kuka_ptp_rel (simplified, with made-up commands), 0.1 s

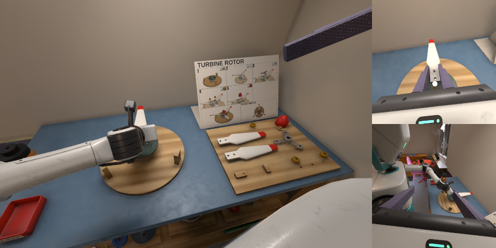R joints -19 70 90 126 -30 91 -3, 219 -263 433, 39 84 -39, 88 -46 -12, 128. L joints 81 9 -96 96 -153 72 85, 588 -75 92, 77 -20 -60, -25 -97 0, 29. Torso joints 376. Base. Head -28 42. Camera 144 -39 491, 66 -35 -67, -47 -88 0

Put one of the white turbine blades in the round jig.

L: PTP_REL {A1 -0.08, A2 -0.02, A3 -0.05, A4 -0.07, A5 -0.09, A6 -0.05, A7 0.03}
L: GRIP(0.4)
